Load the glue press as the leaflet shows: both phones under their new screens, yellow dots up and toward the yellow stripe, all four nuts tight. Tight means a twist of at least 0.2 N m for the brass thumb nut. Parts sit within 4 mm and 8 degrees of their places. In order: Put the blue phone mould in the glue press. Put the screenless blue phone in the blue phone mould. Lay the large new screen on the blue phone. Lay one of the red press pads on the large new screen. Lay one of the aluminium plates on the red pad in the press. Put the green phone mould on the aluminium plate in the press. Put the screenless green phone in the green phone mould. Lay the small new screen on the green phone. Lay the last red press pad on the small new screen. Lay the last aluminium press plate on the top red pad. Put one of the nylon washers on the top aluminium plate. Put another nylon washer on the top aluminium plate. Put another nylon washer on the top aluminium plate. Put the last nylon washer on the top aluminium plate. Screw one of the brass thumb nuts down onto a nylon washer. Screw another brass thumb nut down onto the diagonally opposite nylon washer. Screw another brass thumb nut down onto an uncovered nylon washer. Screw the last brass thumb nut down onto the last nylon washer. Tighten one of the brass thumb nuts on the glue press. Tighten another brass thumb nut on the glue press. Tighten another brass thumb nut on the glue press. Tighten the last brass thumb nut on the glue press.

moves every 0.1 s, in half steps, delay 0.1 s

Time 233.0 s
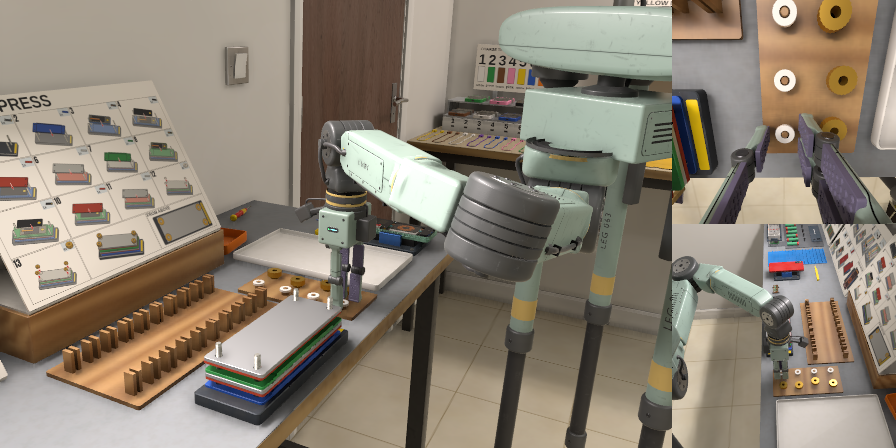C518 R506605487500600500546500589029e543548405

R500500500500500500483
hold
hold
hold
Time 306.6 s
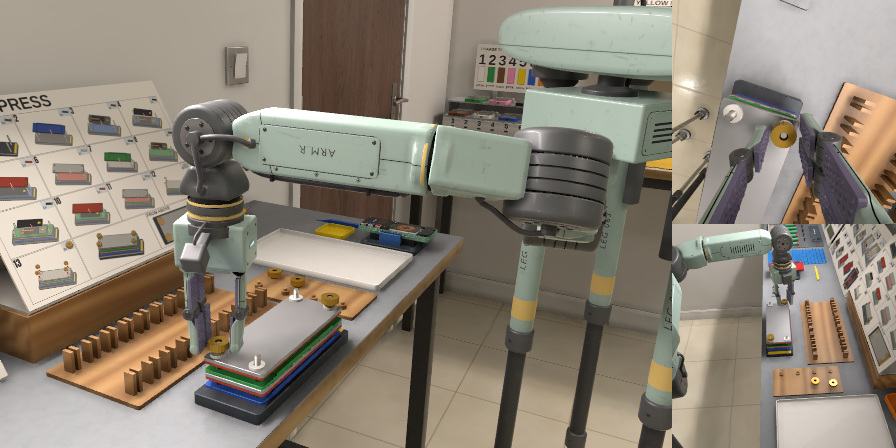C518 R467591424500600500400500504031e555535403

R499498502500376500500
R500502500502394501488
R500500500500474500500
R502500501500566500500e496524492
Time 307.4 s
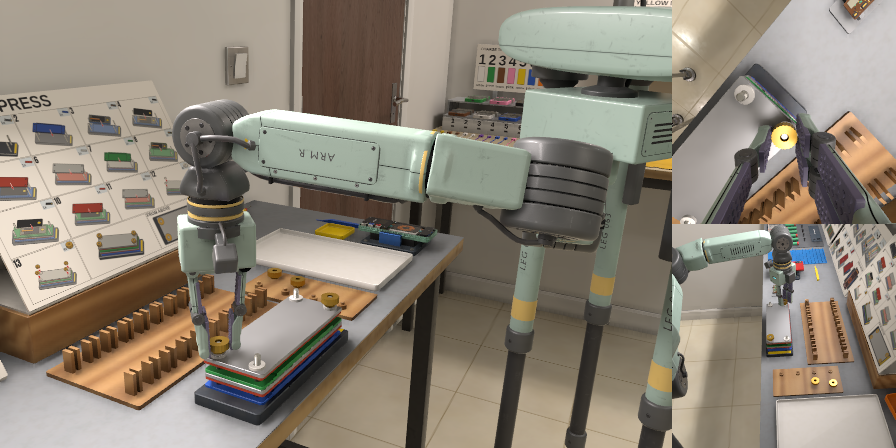C518 R467591424500600500402500482024e554538402

R500500500500622500500
R500500500500624500500
R498500499500624500500
R497500501500624500500
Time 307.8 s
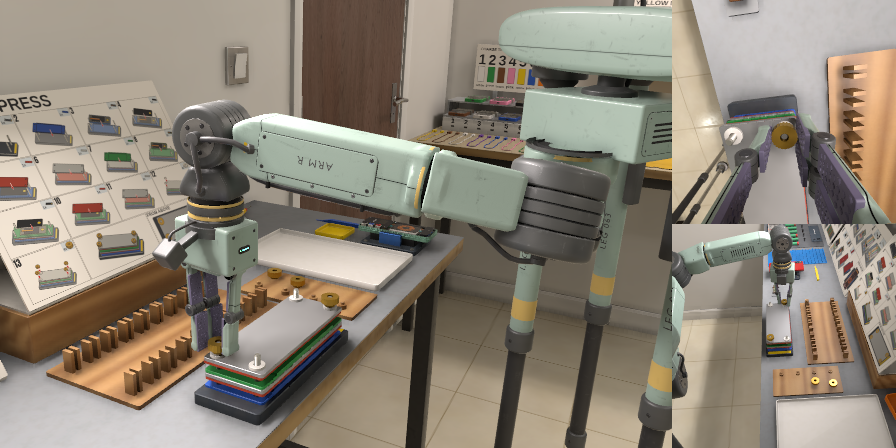C518 R467591424500600500417500556024e553543401

R497500501500622500500
R497500501500622500500
R499500502500624500500e500500500
R499500502500626500500
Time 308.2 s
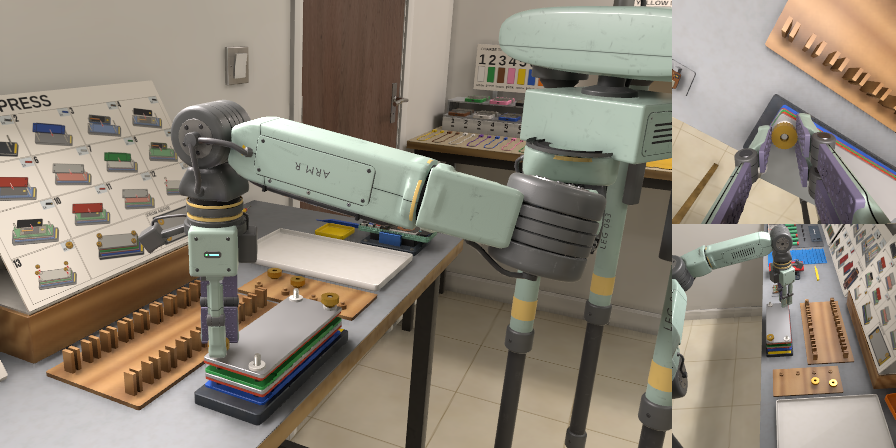C518 R467591424500600500492500600024e552547400

R499500502500622500500
R499500502500622500500
R499500502500622500500e499492502
R499500502500620500500e501486503
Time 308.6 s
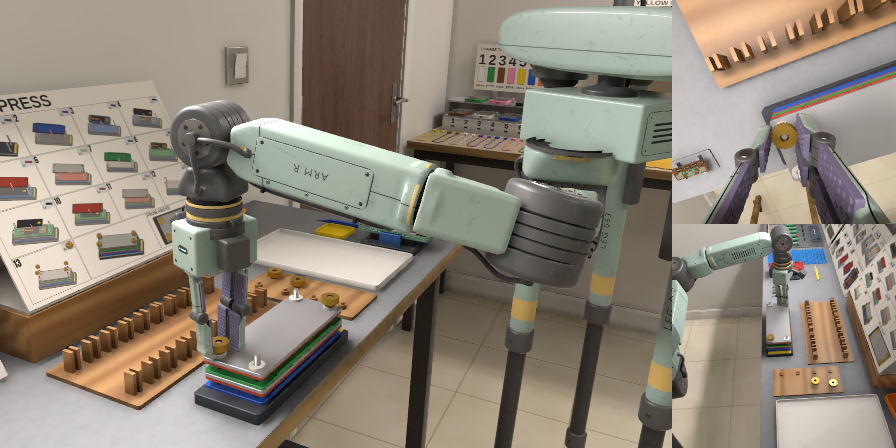C518 R467591424500600500581500559024e552548400

R499500502500624500500
R499500502500624500500
R499500502500624500500e502494501
R499500502500624500500e506484502
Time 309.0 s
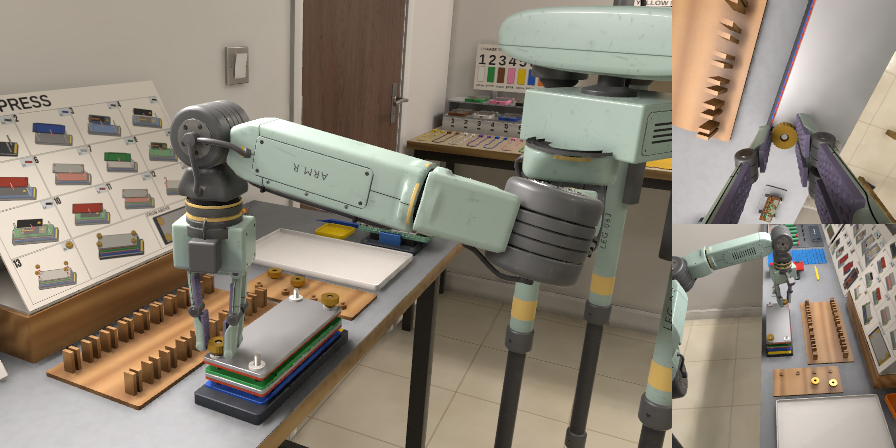C518 R466591424500600500597500476024e552548400

R499500502500622500500
R499500502500624500500
R499500502500626500500
R499500502500616500500
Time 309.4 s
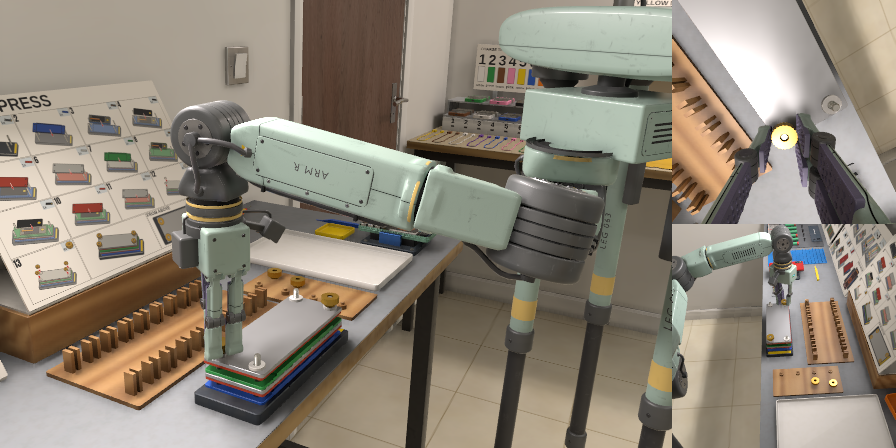C518 R466591424500600500552500414024e552547400

R499500502500574500500
R499500502500530500500
hold
hold
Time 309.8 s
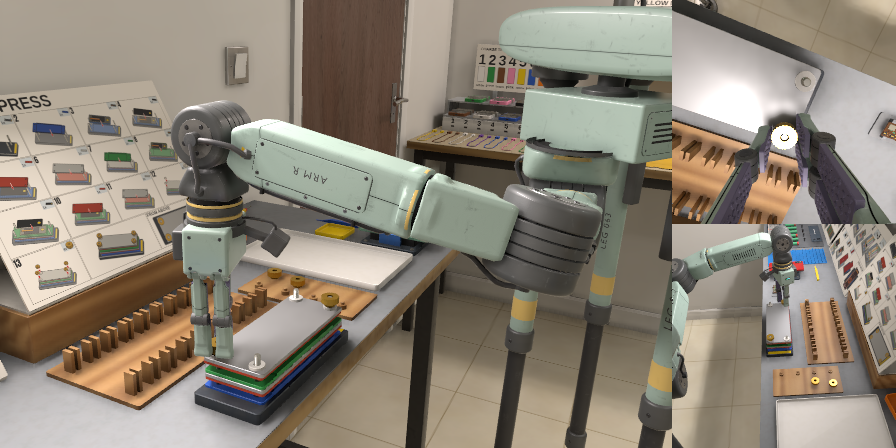C518 R467592424500600500487500401024e551549400

R499500502500448500514
R499500502500400500507
R500500500500376500500
R501500498500376500500
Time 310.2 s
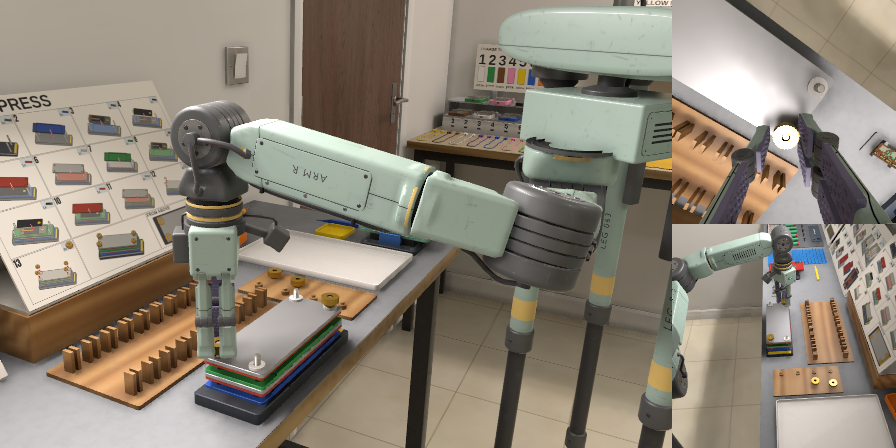C518 R466592424500600500521500402031e552548400

R501500498502378501500
R500498500500378500500
R500500500500376500500
R500500500500376500500
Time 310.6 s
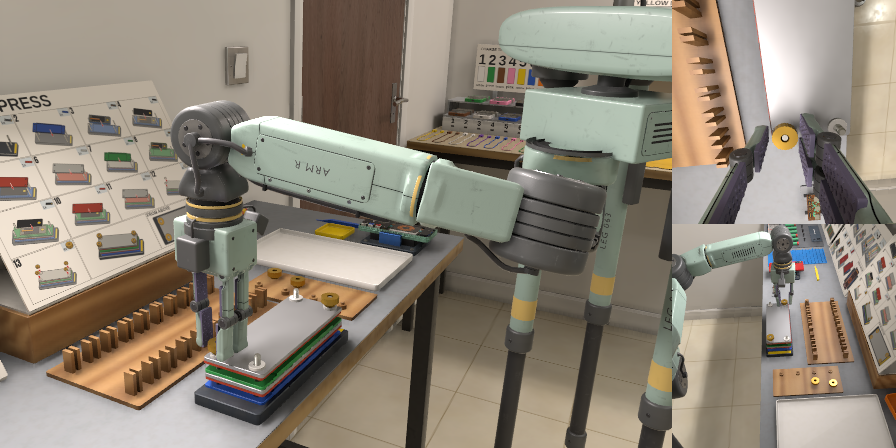C518 R466591424500600500589500455031e553544401

R501500498500376500500
R501500498500376500500
R500500500500376500500
R500500500500378500500
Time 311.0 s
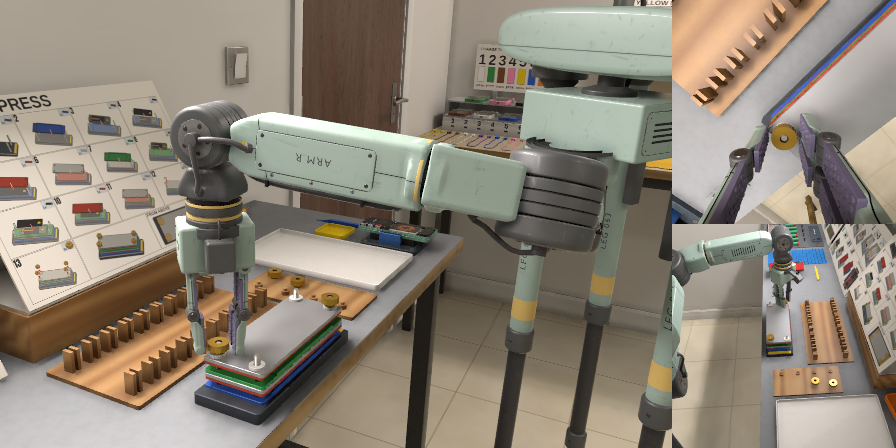C518 R466592424500600500591500542031e553539402

R501498498500378500500
R501498498500376500500e503488503
R500500500500378500500e503500499
R500502500500378500500
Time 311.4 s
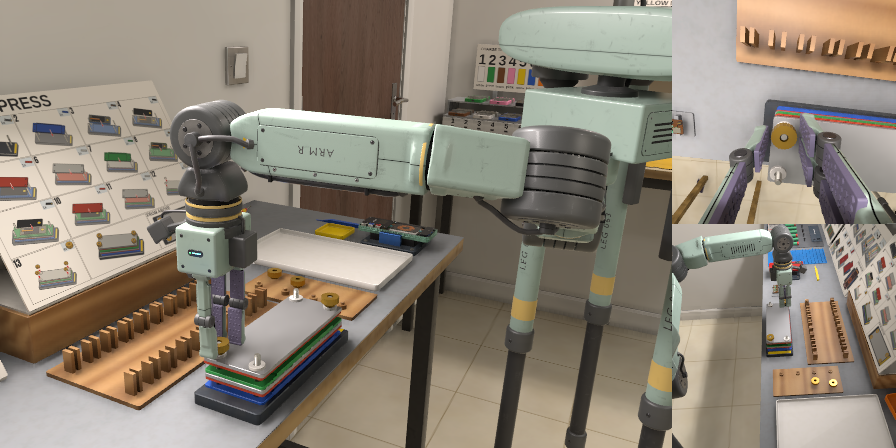C518 R466591424500600500524500597031e554535403

R500500500500378500500e501504498
R502498501500376500500
R500500500500378500500e503502499
R500500500500376500500e501504498
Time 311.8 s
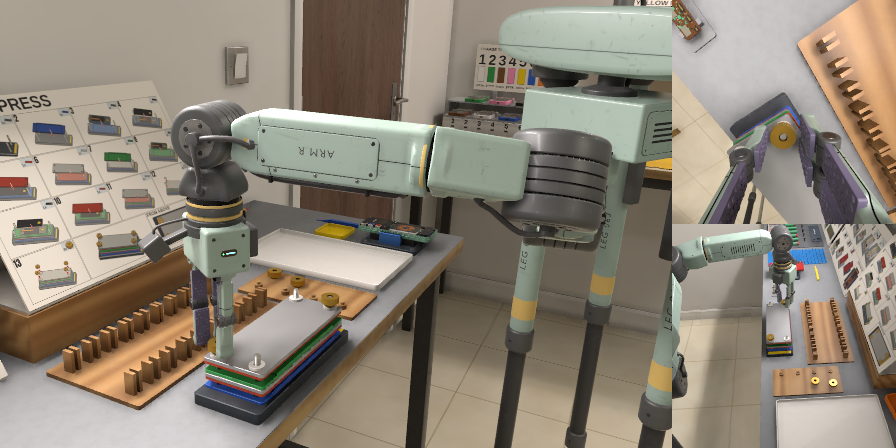C518 R467591424500600500440500580031e554535403

R499500502500376500500
R500500500500378500500e498504499
R500500500500376500500e498504499
R500502500500378500500
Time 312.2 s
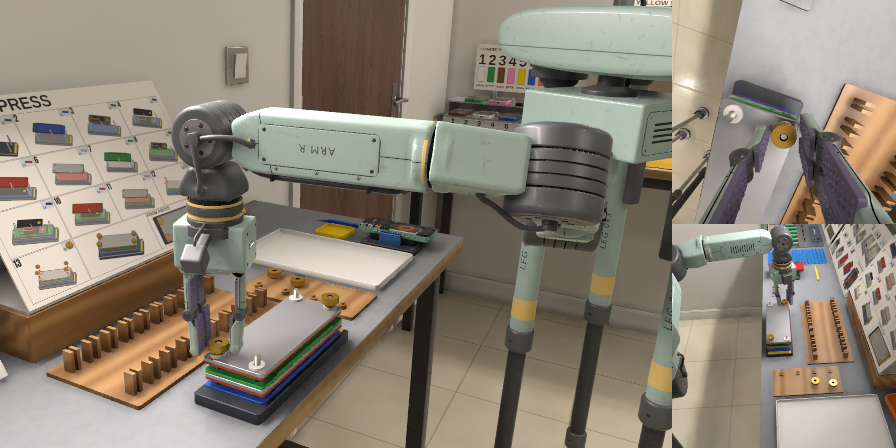C518 R467591424500600500400500503031e555535403

R500500500500376500500
R499498502500396500481
R500500500500476500500
R500500500500566500500
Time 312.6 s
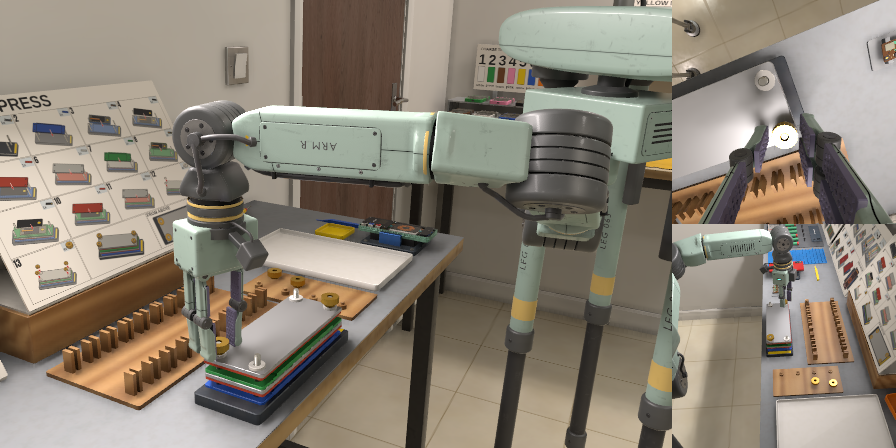C518 R467591424500600500432500427031e555531405

R501500498500614500500e496536486
R500500500500622500500
R500500500500626500500
R500500500500624500500
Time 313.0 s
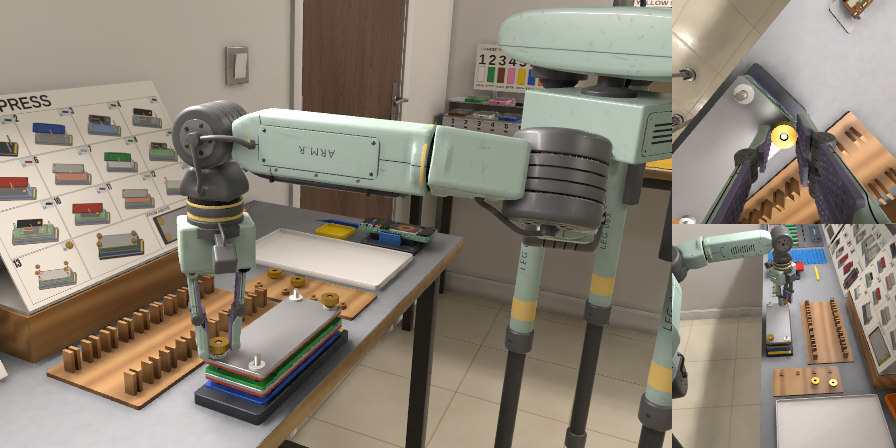C518 R467591424500600500404500471024e554536403

R500500500500622500500
R500500500500620500500
R498500499500622500500
R498500499500622500500
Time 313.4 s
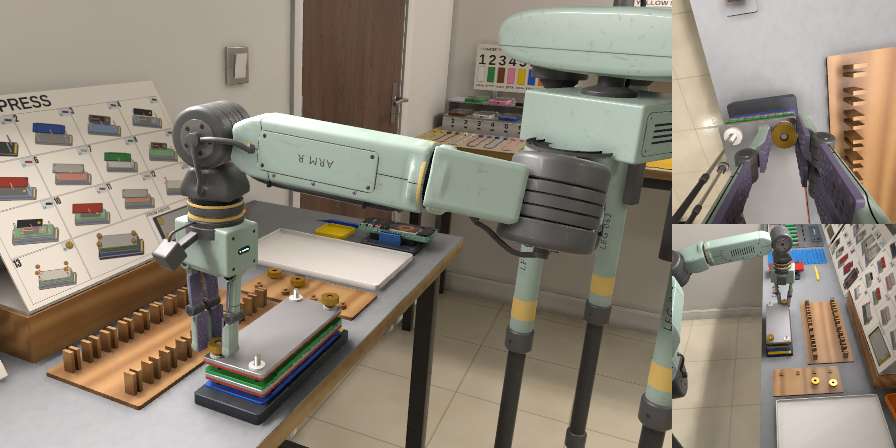C518 R467592424500600500418500557024e554541401

R498500499500624500500
R498500499500622500500
R497500501500624500500
R497500501500622500500
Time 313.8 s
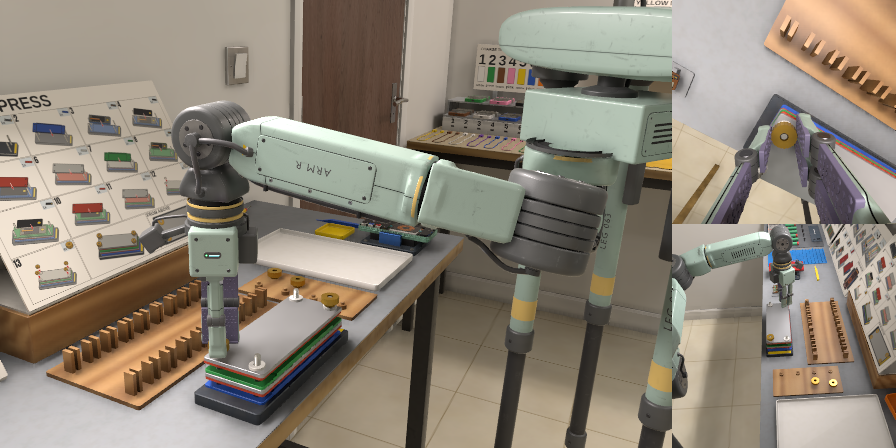C518 R467592424500600500504500600024e553546400

R497500501500622500500e497498501
R497500501500622500500
R497500501500622500500
R499500504500622500500
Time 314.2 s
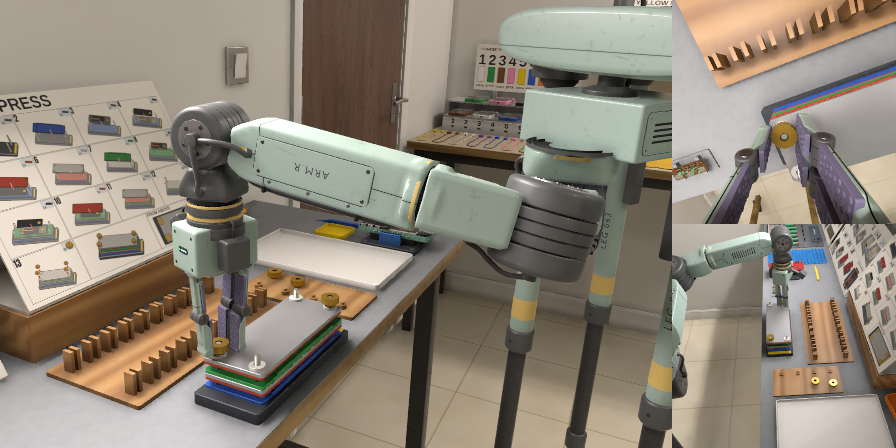C518 R467592423500600500573500568024e552547400

R499500504500624500500e504488501
R499500504502624501500
R499500504502622501500
R499500504500622500500
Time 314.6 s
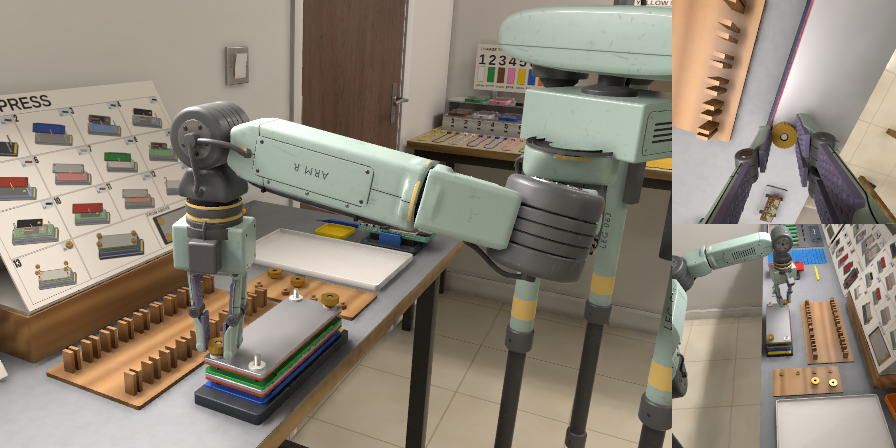C518 R466592423500600500597500475024e552547400

R501500504500624500500e504490501
R501500503500624500500e506484502
R501500503500624500500
R501500503500616500500
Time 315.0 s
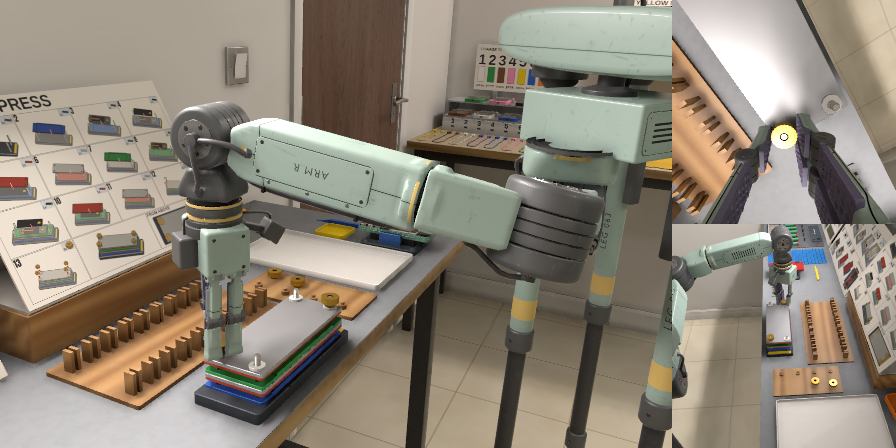C518 R466592424500600500542500409024e552547400

R501500503500576500500
R501500503500530500500
hold
hold
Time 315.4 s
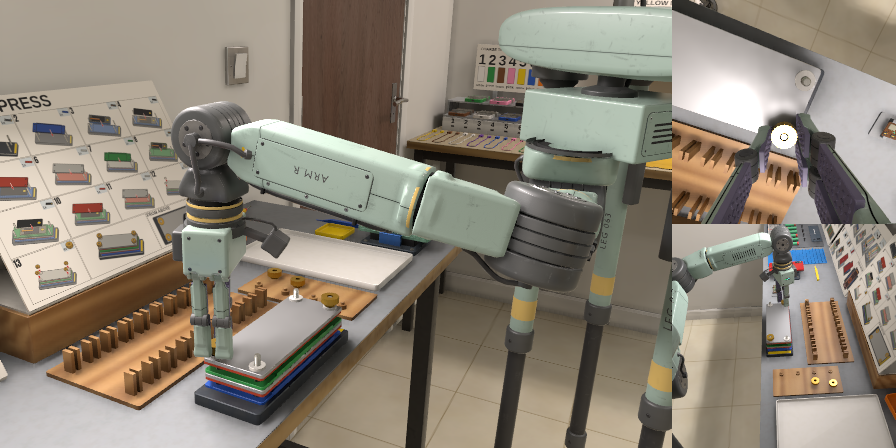C518 R466592424500600500488500401024e552549400

R501500503500498500514
R501500503500498500511
hold
R500500500
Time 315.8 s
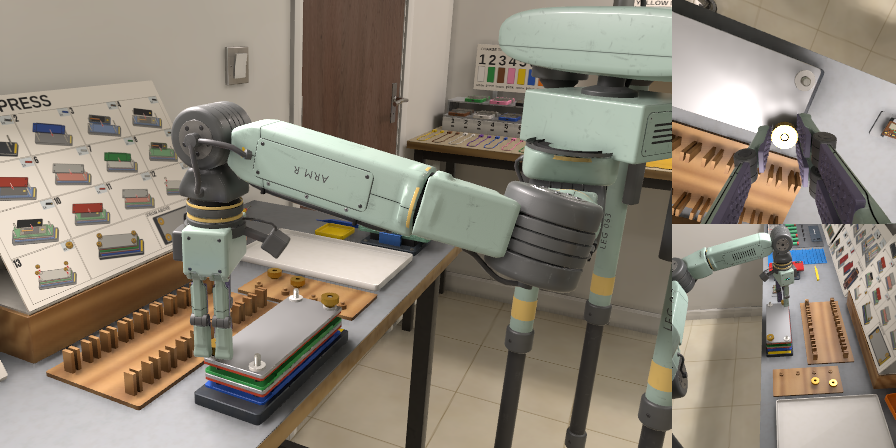C518 R466592424500600500487500401025e552549400

R501498498500492500500
R501484498500452500500
R501472503500412500500
R505472516500416500500
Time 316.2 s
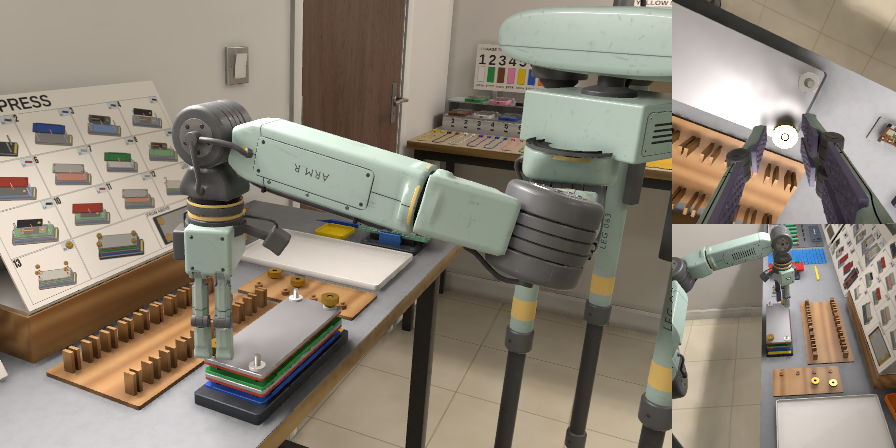C518 R467591424500600500502500400035e552547400

R513482536500438500500
R524492565502438501500
R534494592502424501500
R542496607501414498500e504458512
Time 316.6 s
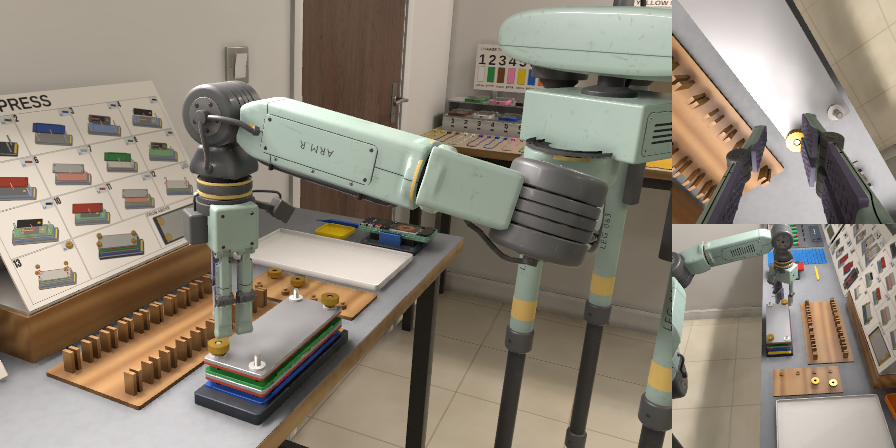C518 R468586429500600500547500412035e553542401

R545498610501412498500
R545500610503412499500
R541500609502414501500e482482515
R543498611503412499500e469496517
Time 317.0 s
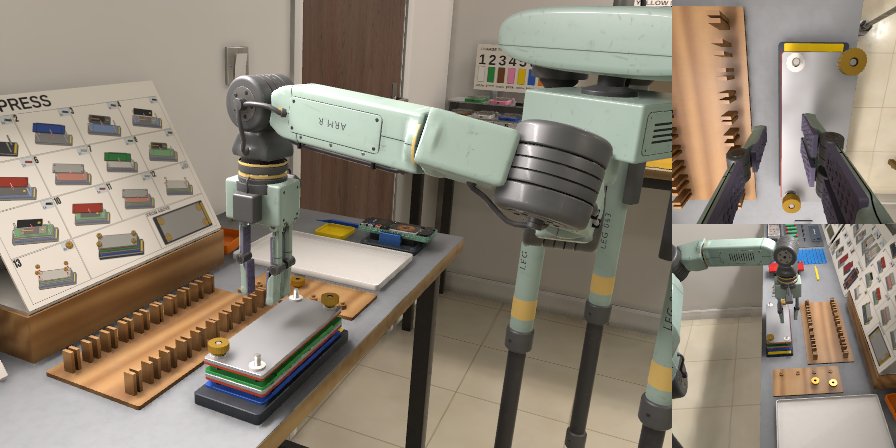C518 R478586454500600499593500462035e553533404

R541500611503412499500e458506519
R534504611501412498500e446512524
R522512609500414500500e432514534
R510522613502412501500e427506547
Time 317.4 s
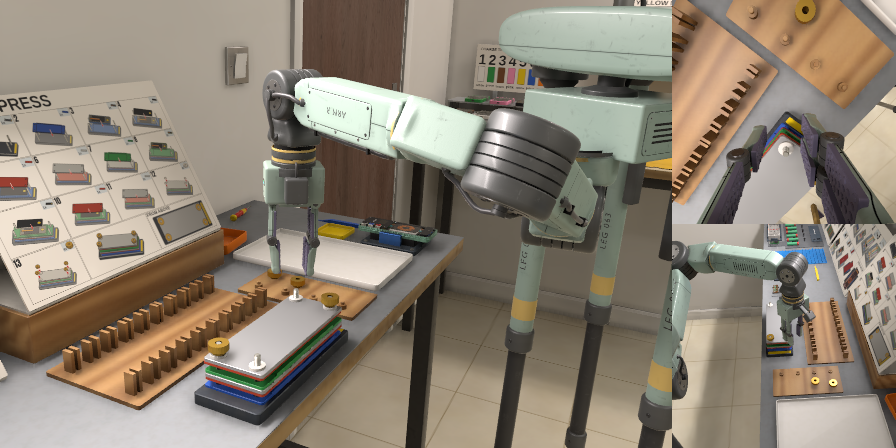C518 R486586477500600499597500524035e545533409

R501528614502412501500e421506558
R495534602503420499500e425512559
R493536589503430499500e439506555
R497536558502452501500
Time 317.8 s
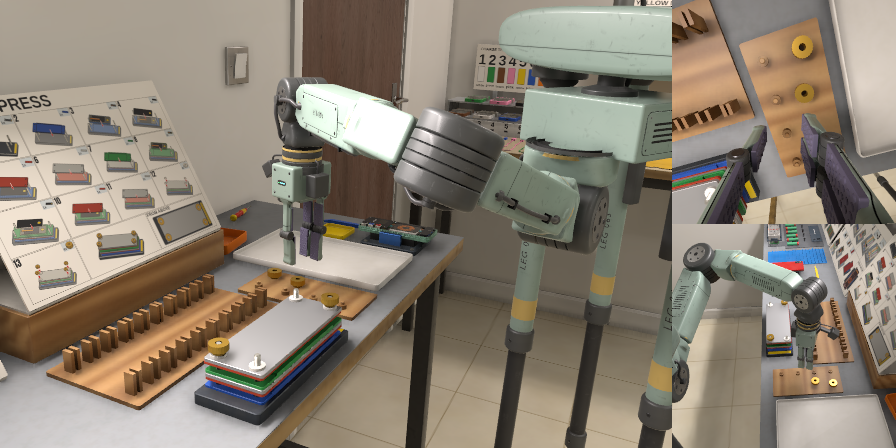C518 R488592500500600499565500576035e529535420

R499530529501476503500
R499518508502492501500
hold
hold
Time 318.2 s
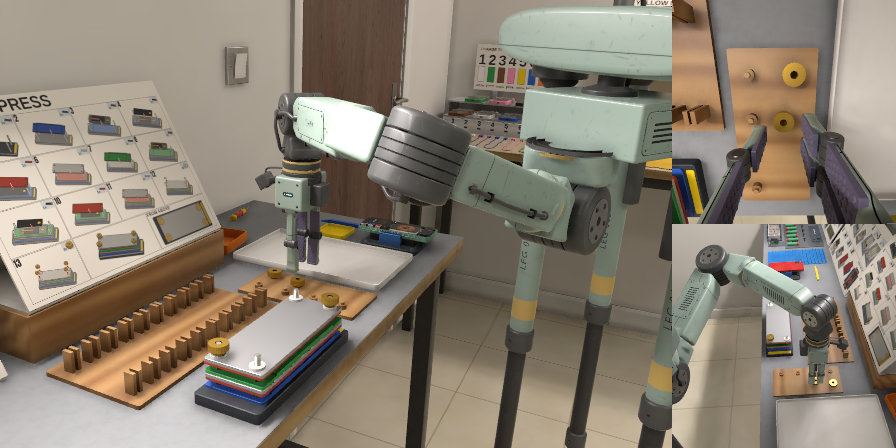C518 R487598508500600500546500589035e523535425

R500500500
R500502500
R498510499
R498520499
R498530499
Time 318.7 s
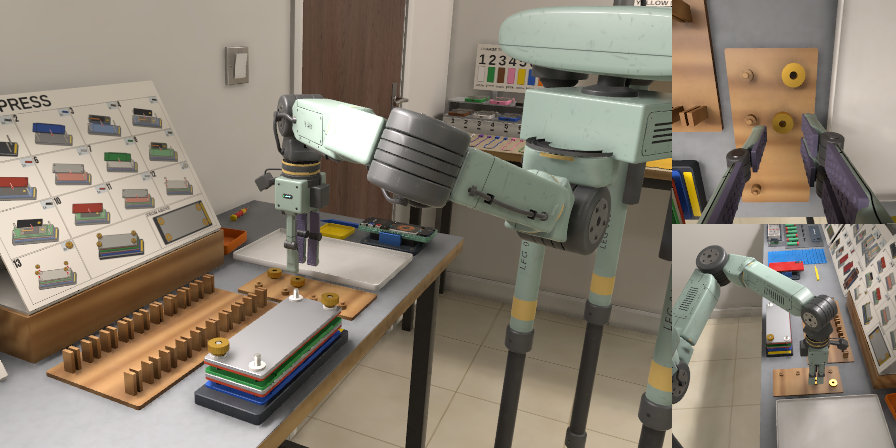C518 R487598508500600500546500589035e523536425

R496534499
R496528501
R499518502
R500508500
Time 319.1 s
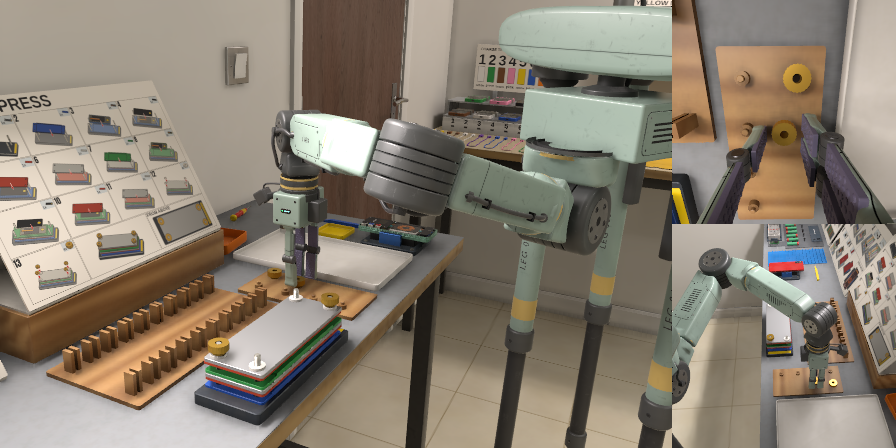C518 R486604508500600500546500589035e522538425

hold
hold
R500500500500500500477
hold
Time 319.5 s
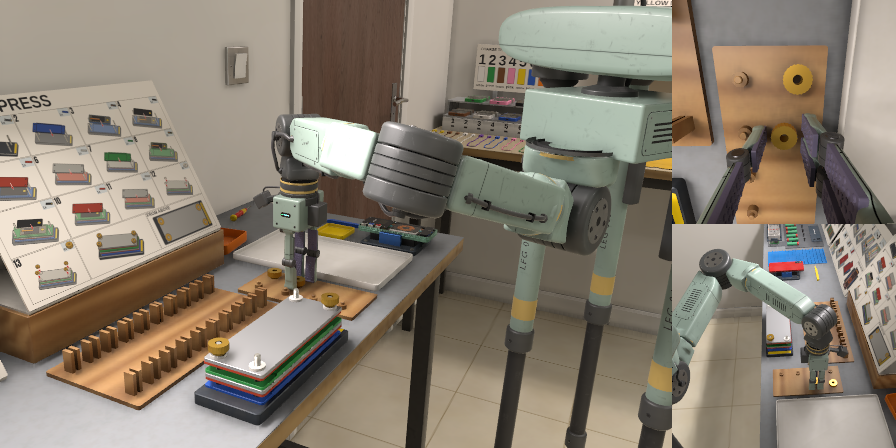C518 R486606508500600500546500589035e522539425

hold
hold
hold
hold
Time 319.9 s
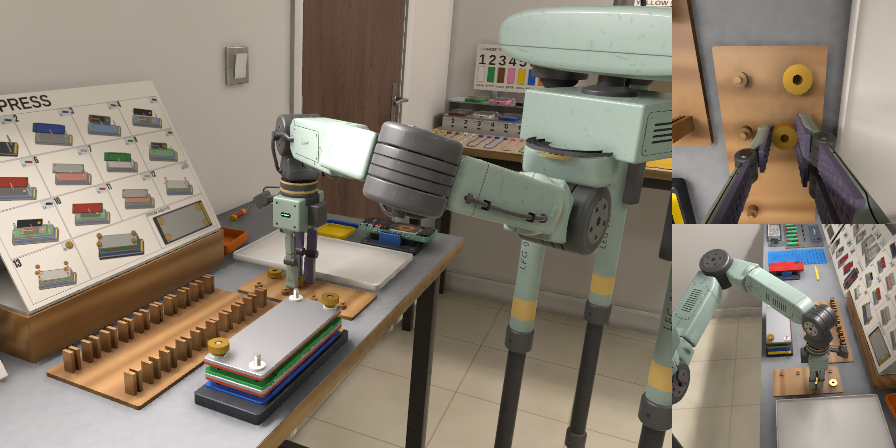C518 R486606508500600500546500589024e522539425

hold
hold
hold
hold
R501484496500494500500
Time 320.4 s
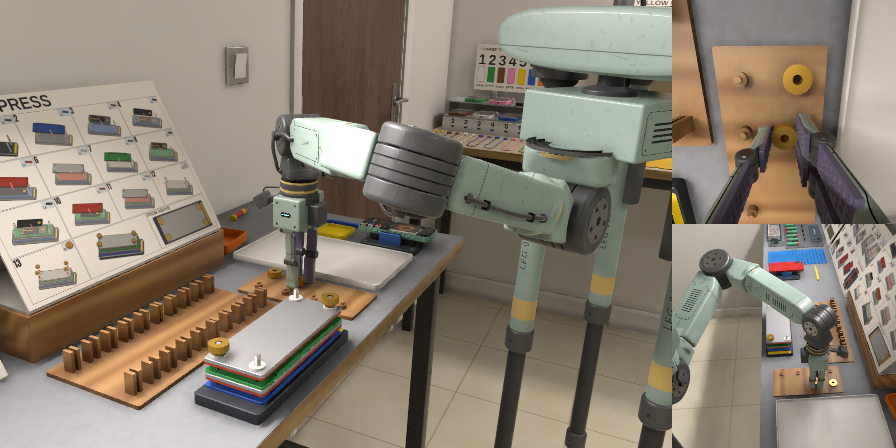C518 R486606508500600500546500589024e522539425

R504466489500484500500
R511442468500458500500e527490475
R519432445500430500500e545488460
R517436419500408500500e560494446
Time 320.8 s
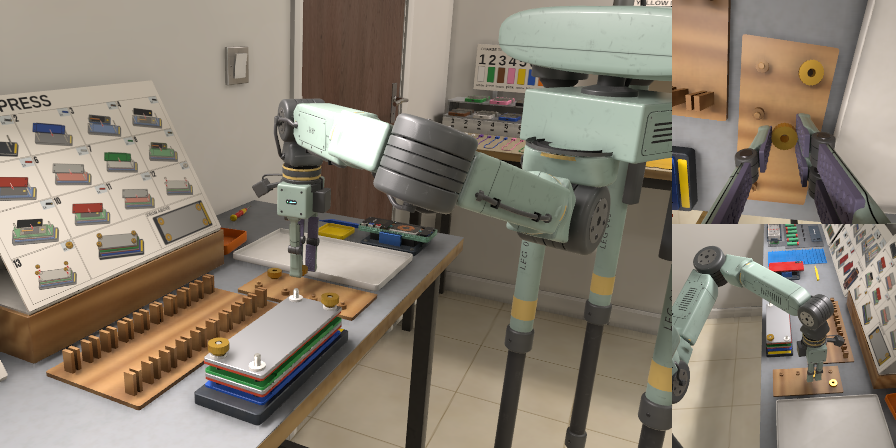C518 R487599505500600500533500594024e525536423

R512450403499400497500e570496443
R504462389499392497500e582486445
R498472387499394497500e587474454
R492482385498394499500e574500455
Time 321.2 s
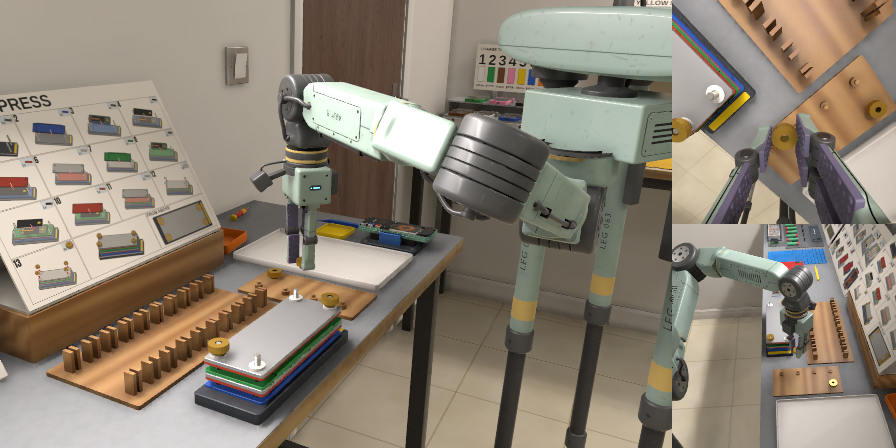C518 R490588486500600501464499593024e540535411

R485492383498392499500e566510461
R480498384500394500500e564498473
R478498383500394500500e563482483
R478498383498392499500e551488486
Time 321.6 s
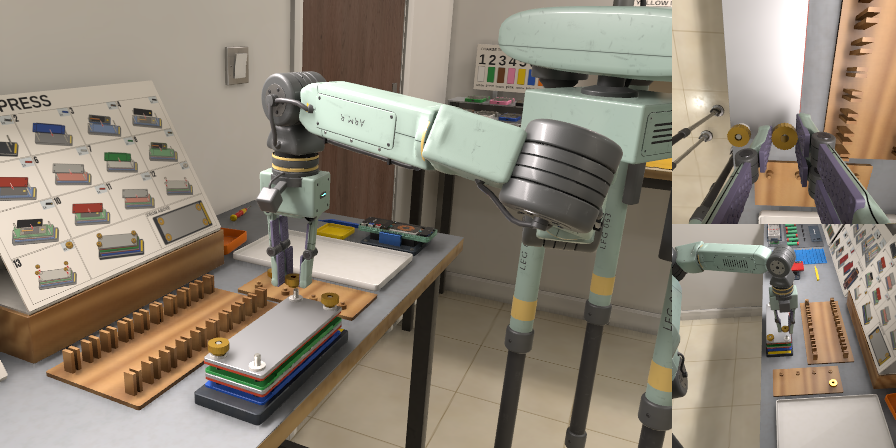C518 R487586462500600501409500541024e555534403

R478500383498394499500e537510483
R478502383498394499500e532510486
R480502385498396499500e527496494
R480502392498400499500
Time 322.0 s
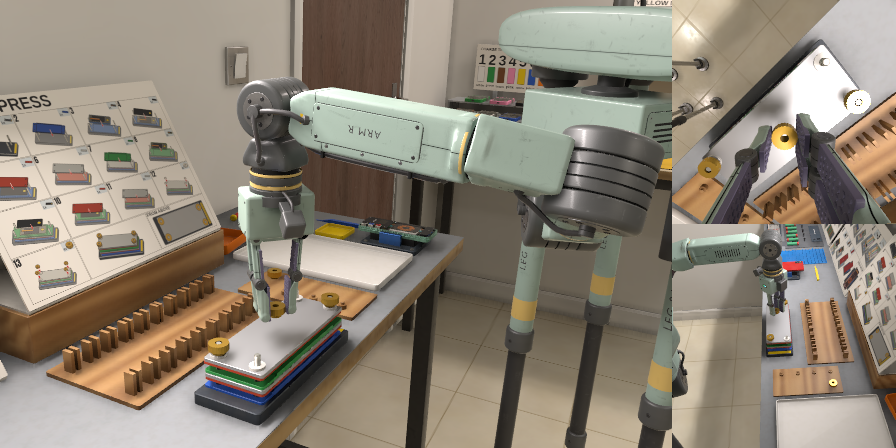C518 R482586434501600501410501457024e564534400

R483506408497416501500
R487510439497444501500
R493510470499472502500
R499506491499490502500
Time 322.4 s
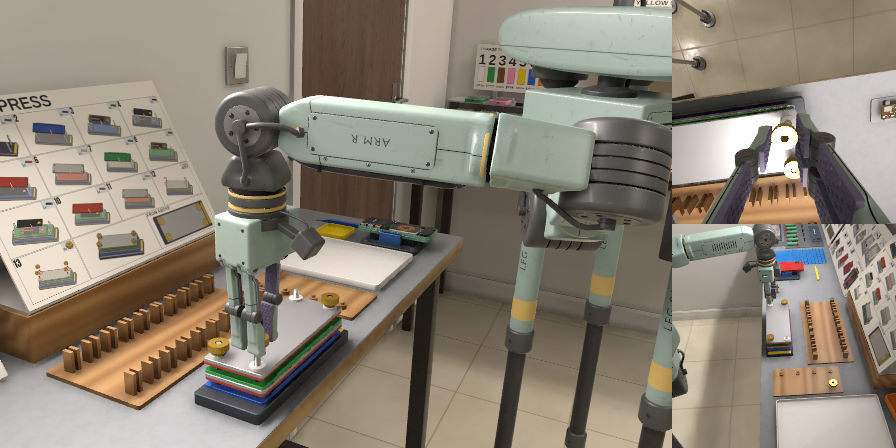C518 R479587418500600500444500417024e567532400

R501502498
hold
hold
hold
hold
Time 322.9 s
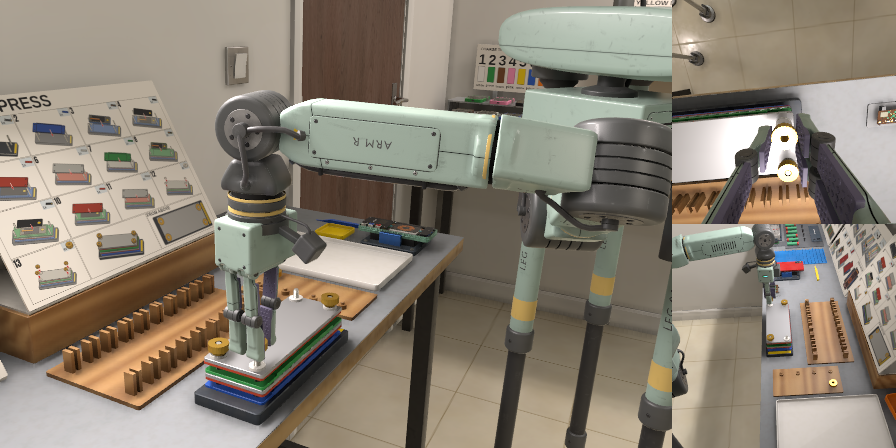C518 R479588417500600500446500416024e568532400

R499504502
R499508502
R500510500
R500510500
R500512500
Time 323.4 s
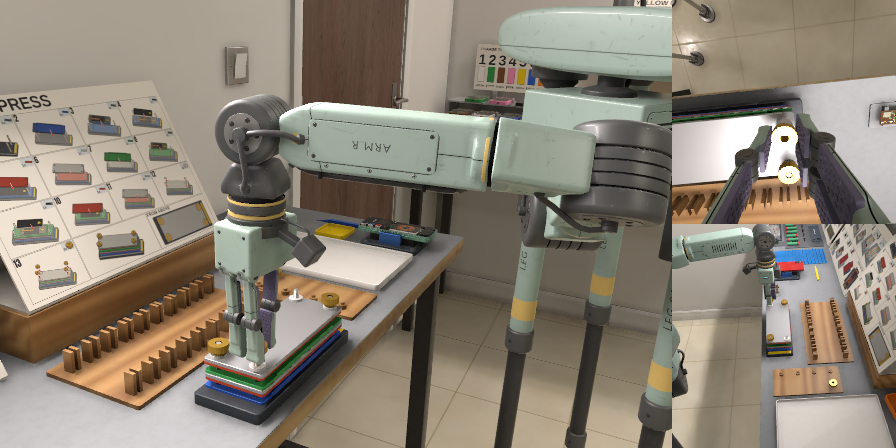C518 R479589417500600500445500416024e568533399

R500510500
R500506500
hold
hold
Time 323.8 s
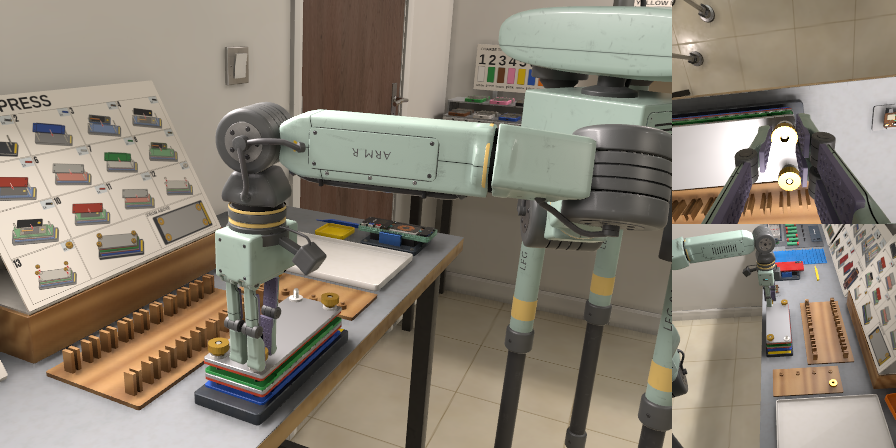C518 R479591417500600500445500416024e568534399

hold
R498502499500550500504
R498500499500600500500
R498500499500620500500
R498500499500622500500e496538488
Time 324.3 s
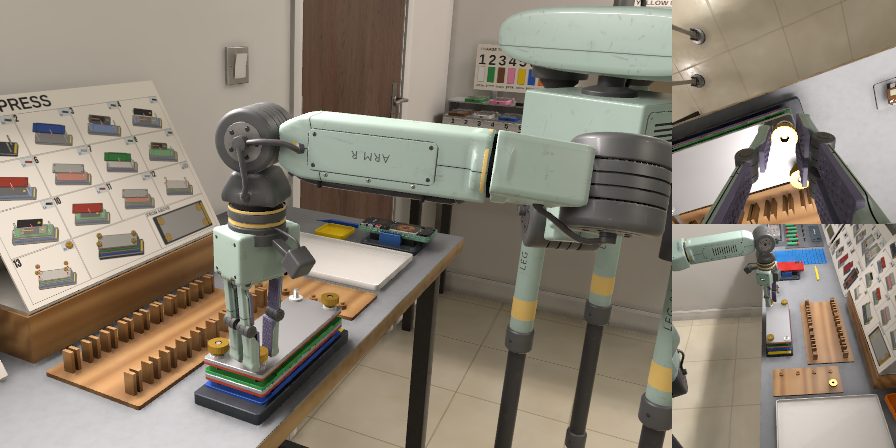C518 R479591417500600500420500440024e567536398

R498500499500624500500
R498500499500624500500
R498500499500624500500
R497500501500622500500
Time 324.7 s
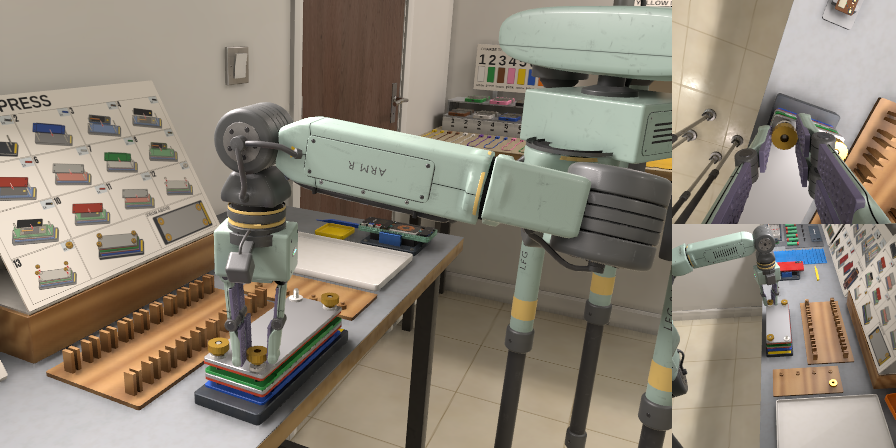C518 R479591417500600500403500524024e566543396

R497500501500626500500e494514498
R497500501500624500500e497498501
R497500501500622500500
R497500501500624500500
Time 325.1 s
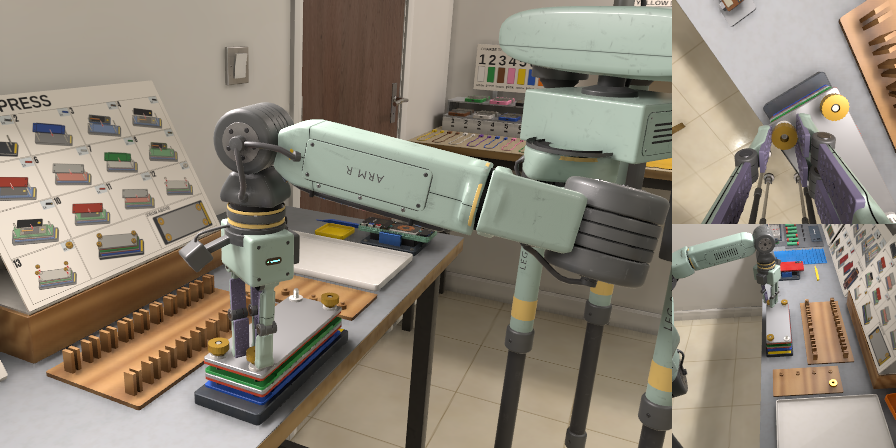C518 R479591417500600500457500590024e565545396

R497500501500622500500e499494502
R497500501500626500500
R497500501500626500500
R497500501500624500500e500500500
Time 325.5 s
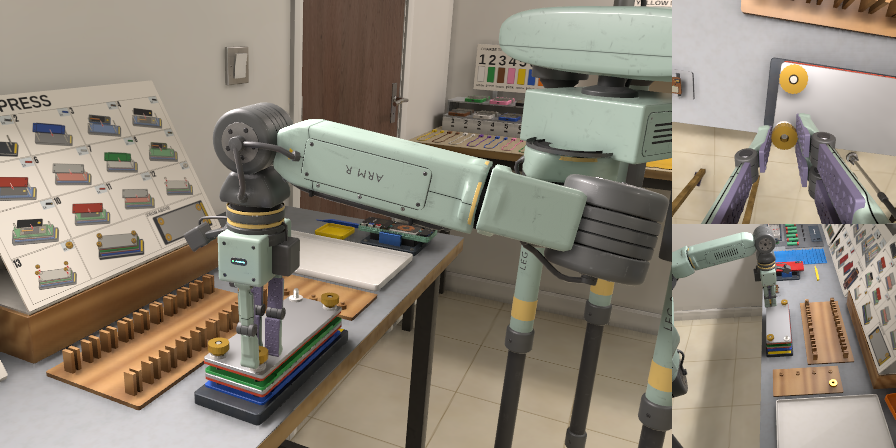C518 R479591417500600500543500590024e565546396

R499500502502622501500e504488501
R499500502500624500500
R499500502500626500500
R499500502500624500500e499494502
